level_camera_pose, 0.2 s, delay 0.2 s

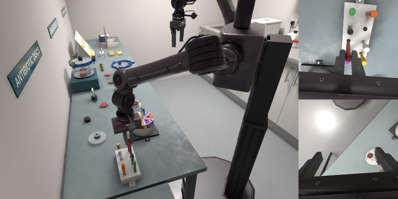R 152 301 1101, 0 100 0, -47 0 -88, 110. L -109 568 589, 0 100 0, -96 0 -29, 12. Base. Camera 695, -2 53 85, 100 4 0
R538575525500600500453500412110 L473642397500600500404500471012 B500500500

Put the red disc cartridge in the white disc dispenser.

L477628409500600500404500471000
